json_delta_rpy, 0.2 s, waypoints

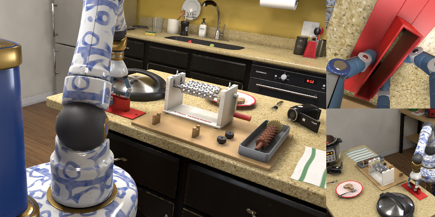R 473 252 38, 0 0 -100, 100 1 0, 35, tips 0 -15 150, 23 20 147, -24 20 147. Base. Camera -429 -481 438, 81 47 -34, 53 -85 8

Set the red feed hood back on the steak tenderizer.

{"arm": {"position": {"x": -1.1, "y": -7.8, "z": 58.4}, "rotation": {"roll": -0.2, "pitch": -0.8, "yaw": 0.4}, "grip": 0.15, "thumb": {"thumb_x": 0.0, "thumb_y": 34.7, "thumb_z": -22.8}, "index": {"index_x": -7.0, "index_y": -24.0, "index_z": -7.0}, "middle": {"middle_x": 9.0, "middle_y": -25.0, "middle_z": -7.0}}, "base": {"forward": 0.1, "left": 0.0, "turn_left": 0.0}}
